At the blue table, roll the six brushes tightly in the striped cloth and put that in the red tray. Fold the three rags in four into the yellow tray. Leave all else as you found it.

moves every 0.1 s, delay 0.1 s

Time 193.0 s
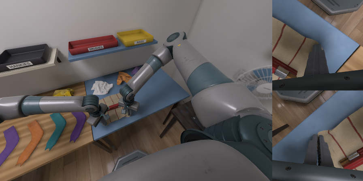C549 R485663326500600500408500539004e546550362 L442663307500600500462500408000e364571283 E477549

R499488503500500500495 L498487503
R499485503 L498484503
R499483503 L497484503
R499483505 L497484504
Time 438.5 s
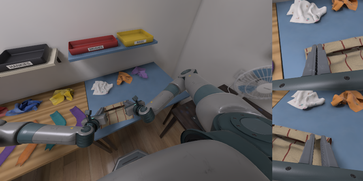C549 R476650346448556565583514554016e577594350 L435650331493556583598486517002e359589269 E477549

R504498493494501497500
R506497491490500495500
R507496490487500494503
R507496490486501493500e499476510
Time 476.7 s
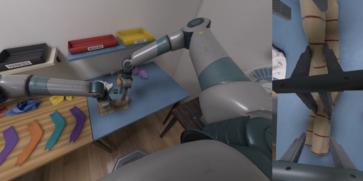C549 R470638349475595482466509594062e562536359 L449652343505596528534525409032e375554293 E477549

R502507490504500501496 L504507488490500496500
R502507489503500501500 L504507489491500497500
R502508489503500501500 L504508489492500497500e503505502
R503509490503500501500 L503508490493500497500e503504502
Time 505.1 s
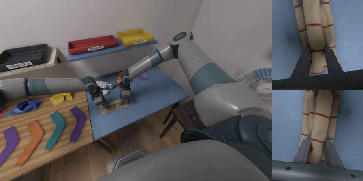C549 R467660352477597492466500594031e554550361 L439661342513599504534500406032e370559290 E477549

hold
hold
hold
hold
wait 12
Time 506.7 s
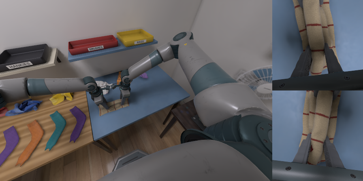C549 R467660352477597492466500594031e554550361 L439661342513599504534500406032e370559290 E477549

hold
hold
hold
hold
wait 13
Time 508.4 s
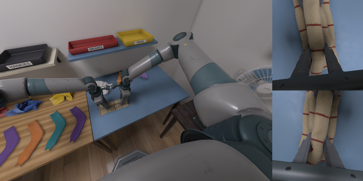C549 R467660352477597492466500594031e554550361 L439661342513599504534500406032e370559290 E477549

hold
hold
hold
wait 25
R501495498 L500495499
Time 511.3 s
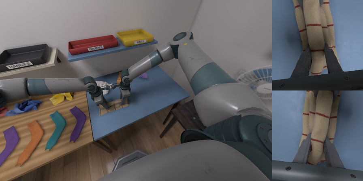C549 R467660352477597492466500594031e553550361 L439661342513599504534500406032e370559290 E477549

R501490497 L501490498
R501485496 L501485497
R501482495499499499500 L501482496499500500500
R502480495 L502479495
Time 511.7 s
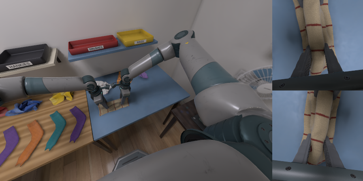C549 R467657351477597492466499594031e554548361 L439657341513599504534500406031e370557289 E477549

R502478494498499499500 L502477494
R503474491 L503473492499499499500
R504470488497500499500e506482498 L504470489498499499500
R506466483497500499500e507479497 L506466485497500499500e496479497
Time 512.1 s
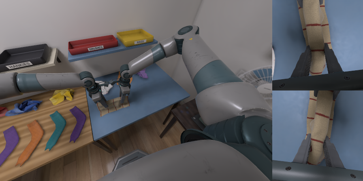C549 R468649349478597490466501594031e556543361 L440649339514599503534498406031e368553288 E477549

R507464480496500499500e508479497 L507464481496500499500e498478496
R508466478496500498500 L508465479496500498500e495479494
R509470477496499498500 L508469477496499498500
R509476475496499498500 L508475475496499498500
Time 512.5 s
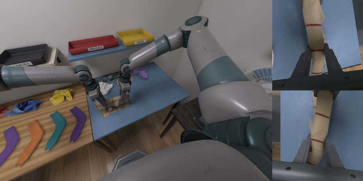C549 R470637343479597487466506594031e559535359 L442637333515599499534493406031e367545287 E477549

R509481474496499499500 L509480474496499499500
R510484472496500499500 L510484472496500499500
R511486470496500499500 L511486471496500499500
R512487469496500499500e503492497 L511487469497500499500
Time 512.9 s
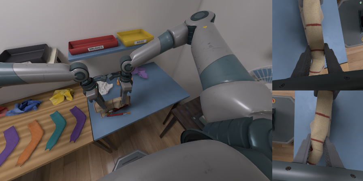C549 R473630333481597482466511594031e562531358 L446630324517598494534489407031e365540284 E477549

R512488469497499499500 L511488469497500499500
R511490470497499499500 L510489470497500499500e500493498
R510491473497500499500 L509491473497500499500e499493498
R508493477497500499500 L508493477
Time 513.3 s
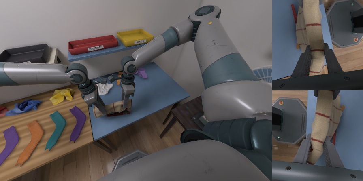C549 R477626323482596479466514593031e564527358 L450626313518598491533485407031e364538283 E477549

R507494482 L507494482498499499500
R504496489 L504496489
hold
hold
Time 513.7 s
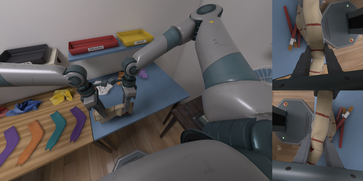C549 R479624317482596477467516593031e564526357 L452625308519597489534483407031e364536283 E477549

hold
R501499498
hold
hold
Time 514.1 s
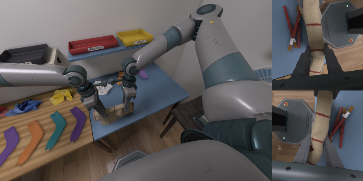C549 R479624317483596477467516593031e564526357 L452625307519597488534482407031e364536282 E477549

hold
R500499499
hold
L500499499
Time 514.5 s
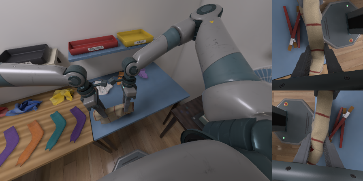C549 R479624317483596477467516593031e564526357 L452625307519597489533482407031e364536282 E477549

hold
hold
hold
hold
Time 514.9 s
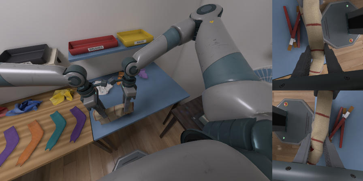C549 R479624317483596477467516593031e564526357 L452625307519597489534482407031e364536282 E477549

hold
hold
hold
hold
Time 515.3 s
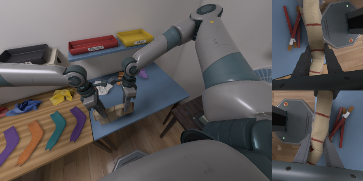C549 R479624317483596477467516593031e564526357 L452624307519597489534482407031e364536282 E477549

hold
hold
hold
hold
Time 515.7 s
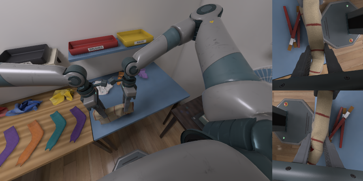C549 R479624317483596477467516593031e564526357 L452625307519597489534482407031e364536282 E477549

hold
hold
hold
hold
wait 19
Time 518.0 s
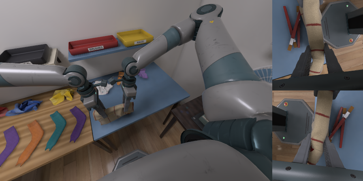C549 R479624317483596477467516593031e564526357 L452625307519597489534482407031e364536282 E477549

hold
hold
hold
hold
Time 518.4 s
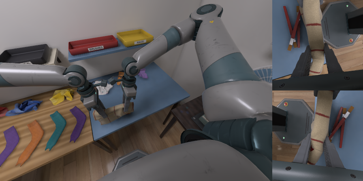C549 R479624317483596477467516593031e564526357 L452625307519597489534482407031e364536282 E477549

hold
hold
hold
hold
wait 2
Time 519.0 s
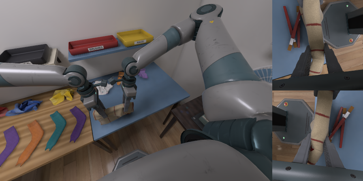C549 R479624317483596477467516593031e564526357 L452624307519597489534482407031e364536282 E477549

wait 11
R494495508501500500500 L494496508501500501500
R488492518502500500500 L487492518503500501500
R481488527504499501500 L481488528504500502500
R478487532505499502500 L478487533505500502500
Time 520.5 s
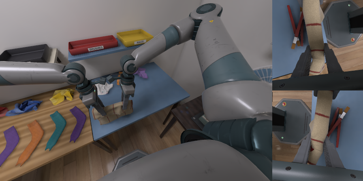C549 R476623321483596478467515593030e563526357 L449623312519598490533484407031e363536282 E477549

R476488533505500502500e489495500 L476488534505500502500e497493495
R476490533505500502500e487496500 L477490534505499502500
R477494531505500502500e485500501 L477494532505499502500
R478498529505499502500e485503502 L478498530505499502500
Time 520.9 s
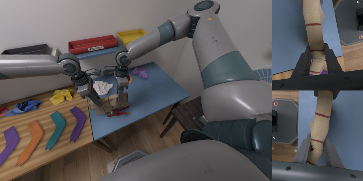C549 R468619334481597484466509594031e560523357 L441619324516599495534490406031e362533280 E477549

R478502529505499502500e483504502 L478501529505500502500
R479504528505499502500 L479504529505500502500
R480505526504500502500 L480505527505499502500
R482506523504500502500 L482506524504499501500
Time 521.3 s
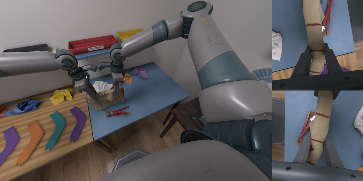C549 R460619345479597489466503594031e554524357 L433620335514599501534496406031e361534279 E477549

R485507517 L486506517504499501500
R489509510 L490508511
R495511500 L496511501
R501515490501499501500 L501515492
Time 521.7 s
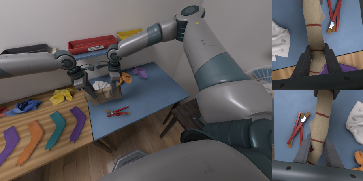C549 R455622351478597491466501594031e550527358 L428623341514599504534499406031e361536279 E477549

R507521480 L506520481e498507499
R511525473e497508502 L510524474e497510498
R512526469 L512526470e496513498
R513525468 L512526468e496516498
